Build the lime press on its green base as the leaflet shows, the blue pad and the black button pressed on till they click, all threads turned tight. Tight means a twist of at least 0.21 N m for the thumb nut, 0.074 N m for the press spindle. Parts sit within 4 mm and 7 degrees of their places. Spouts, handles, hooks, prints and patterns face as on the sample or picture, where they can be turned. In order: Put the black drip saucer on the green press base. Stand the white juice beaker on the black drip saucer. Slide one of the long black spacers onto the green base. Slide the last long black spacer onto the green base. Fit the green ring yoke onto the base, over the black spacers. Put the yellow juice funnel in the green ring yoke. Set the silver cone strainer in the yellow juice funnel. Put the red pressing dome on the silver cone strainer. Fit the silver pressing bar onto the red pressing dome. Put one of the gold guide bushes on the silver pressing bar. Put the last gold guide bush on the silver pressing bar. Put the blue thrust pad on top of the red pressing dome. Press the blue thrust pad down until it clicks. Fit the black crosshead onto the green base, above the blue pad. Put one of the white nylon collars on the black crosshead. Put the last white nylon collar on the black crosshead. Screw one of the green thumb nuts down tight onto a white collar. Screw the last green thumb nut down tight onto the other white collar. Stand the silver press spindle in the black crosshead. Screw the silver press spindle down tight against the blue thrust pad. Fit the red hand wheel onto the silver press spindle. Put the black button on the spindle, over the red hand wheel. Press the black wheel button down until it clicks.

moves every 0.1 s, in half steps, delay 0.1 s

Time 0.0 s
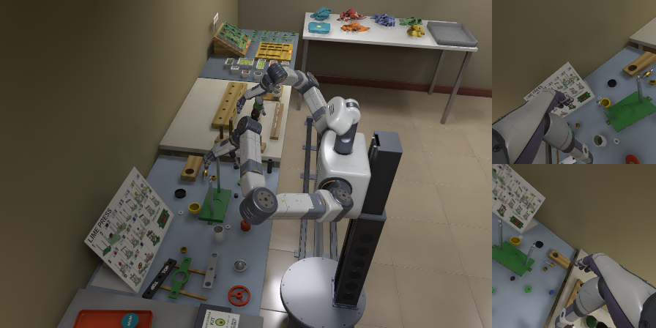C538 R512732643500600500401500514096t515488623i521606624m504606625r487607622l472604602e581723698 L483742557500600500599500486096t515512623i521394624m504394625r487393622l472396602e516718474

hold
R500496500 L500496500
R500484500e500484500 L500484500e500484500
R500466500e500466500 L500466500e500466500
R500452500e500454500 L500452500e500454500
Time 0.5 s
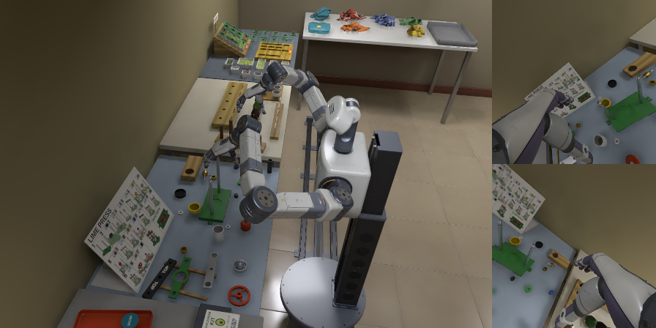C538 R512729643500600500401500514096t515488623i521606624m504606625r487607622l472604602e581722698 L483740557500600500599500486096t515512623i521394624m504394625r487393622l472396602e516717474

R502444500e496452498 L502444500e500452502
R500450500e498454498 L500450500e500454502
R500460500e500458500 L500460500e500458500
R500458500e500456500 L500458500e500456500
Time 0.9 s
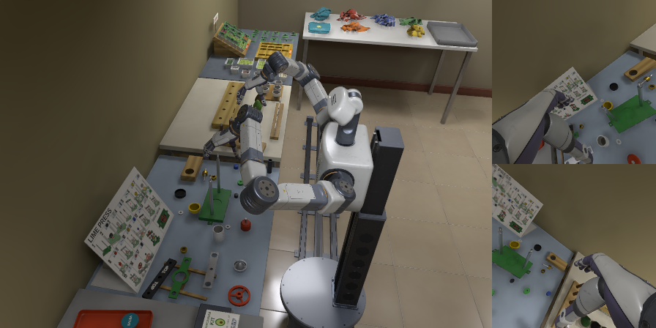C538 R512719643500600500401500514096t515488623i521606624m504606625r487607622l472604602e581712697 L483729557500600500599500486096t515512623i521394624m504394625r487393622l472396602e516707474

R500456500e500456500 L500456500e500456500
R500458500e500458500 L500458500e500458500
R500464500e502460502 L500464500e500460498
R500476500e504468502 L500476500e498468498
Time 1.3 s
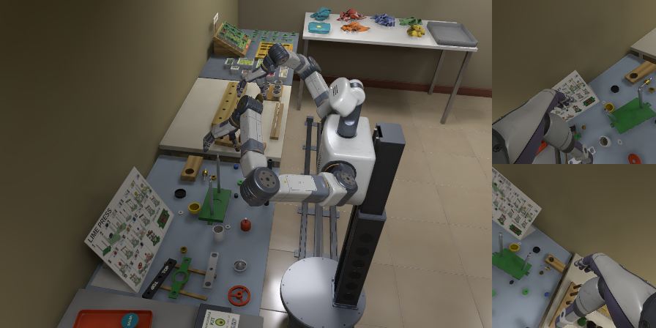C538 R512710643500600500401500514096t515488623i521606624m504606625r487607622l472604602e581703697 L483720557500600500599500486096t515512623i521394624m504394625r487393622l472396602e516698474

hold
hold
hold
hold
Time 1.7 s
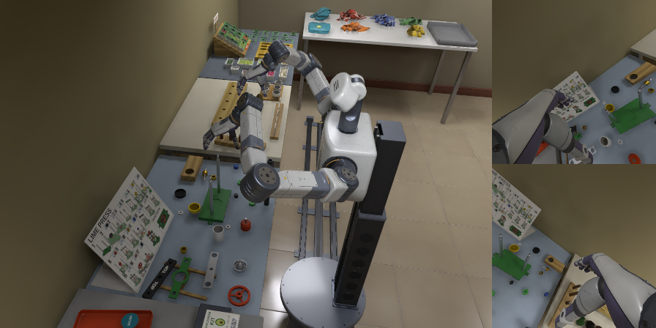C538 R512708643500600500401500514096t515488623i521606624m504606625r487607622l472604602e582699698 L483719557500600500599500486096t515512623i521394624m504394625r487393622l472396602e516694473

hold
B500498503
B500489515
B500475533
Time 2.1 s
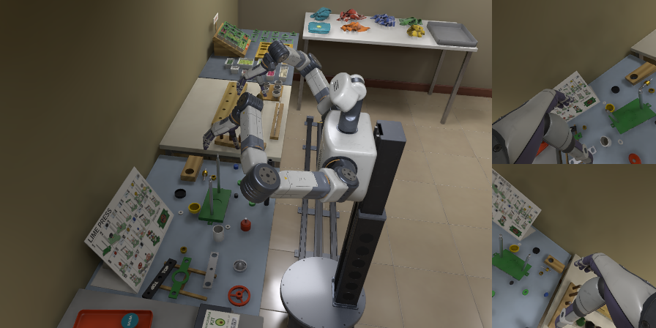C538 R512708643500600500401500514096t515488623i521606624m504606625r487607622l472604602e581699698 L483718557500600500599500486096t515512623i521394624m504394625r487393622l472396602e516694474

B499462550
B497456559
B496455560
B495461553
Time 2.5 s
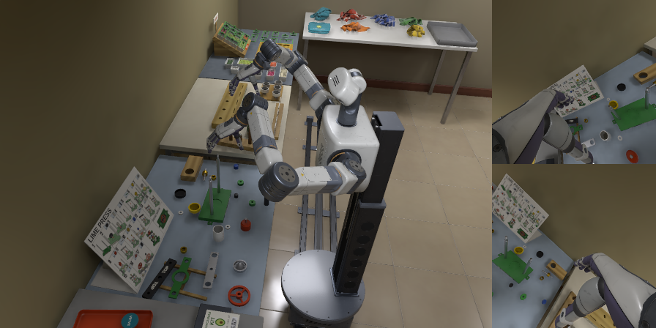C538 R504708643500600500400500501096t515488623i521606624m504606625r487607622l472604602e566699706 L487718554500600500600500499096t515512623i521394624m504394625r487393622l472396602e531694475

B494472539
B497487519
hold
hold
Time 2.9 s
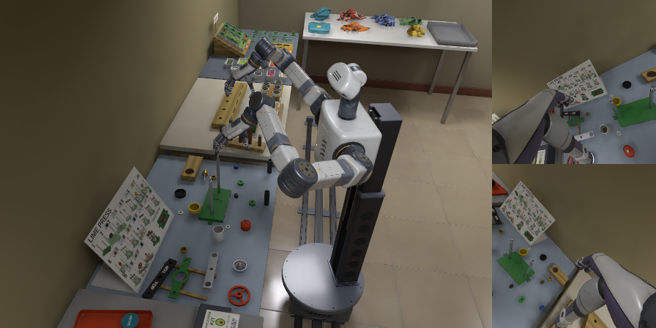C538 R500708642500600500401500489096t515488623i521606624m504606625r487607622l472604602e553699712 L493718552500600500599500511096t515512623i521394624m504394625r487393622l472396602e545694479

hold
hold
hold
hold
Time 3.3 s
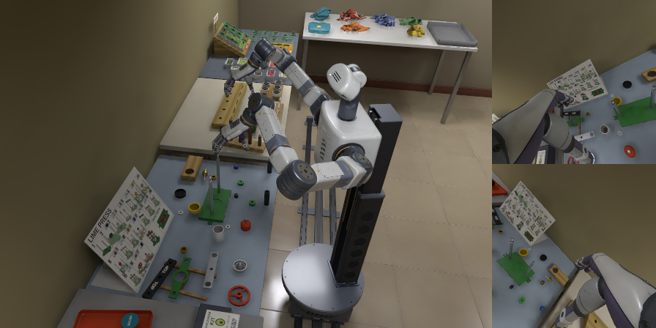C538 R499708641500600500401500490096t515488623i521606624m504606625r487607622l472604602e553699711 L492718551500600500599500510096t515512623i521394624m504394625r487393622l472396602e544694478

hold
hold
hold
R500502496498500500500
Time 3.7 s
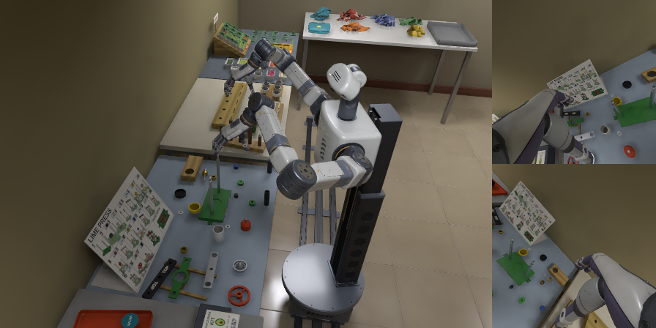C538 R499708641500600500401500490096t515488623i521606624m504606625r487607622l472604602e553699712 L492718551500600500599500510096t515512623i521394624m504394625r487393622l472396602e544694478

R501504490492498497500
R502508480487498494500
R504512470481498492500
R505514458475498491500
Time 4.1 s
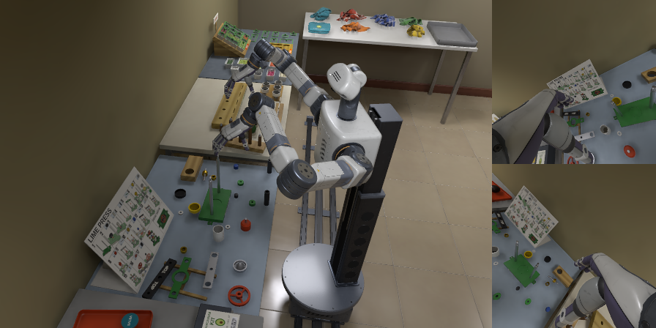C538 R500709638503600493401502489096t515488623i521606624m504606625r487607622l472604602e553700712 L492718551500600500599500510096t515512623i521394624m504394625r487393622l472396602e544694478

R508514451467498486500e500508502
R511514443462498483500e501510504
R514510435454500478500e500514504
R517506430449502473500e498518504
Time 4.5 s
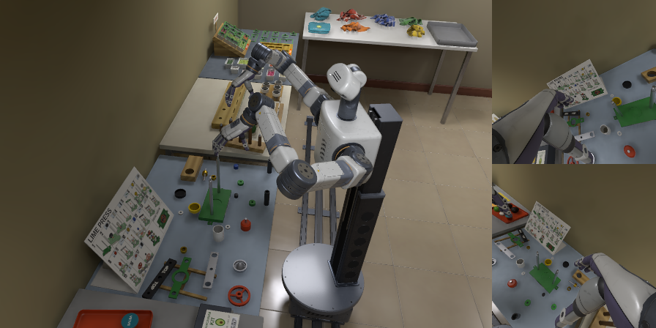C538 R502712626513594469401509486096t515488623i521606624m504606625r487607622l472604602e552702712 L492718551500600500599500510096t515512623i521394624m504394625r487393622l472396602e544694478

R519498428444504467500e498518504
R521488428438508460500
R519478430433512455500
R514466435430514449500
